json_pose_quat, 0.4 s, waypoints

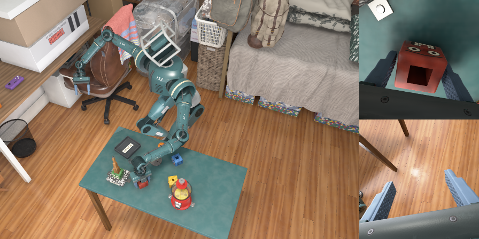R 514 -403 27, 36 56 -74, 84 -54 0, 78. L 545 492 19, 0 1 -100, -99 13 0, 68. Base. Camera 875 1293 1553, -39 -53 -76, -81 59 0
{"right": {"position": [0.514, -0.403, 0.027], "rotation": [0.171, -0.819, -0.447, -0.316], "gripper": 0.078}, "left": {"position": [0.545, 0.492, 0.019], "rotation": [0.002, -0.661, 0.750, 0.003], "gripper": 0.068}, "base": [0.000, 0.000, 0.000]}

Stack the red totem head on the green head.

{"right": {"position": [0.514, -0.402, 0.027]}, "left": {"position": [0.545, 0.491, 0.019], "rotation": [0.003, -0.661, 0.750, 0.003], "gripper": 0.045}}
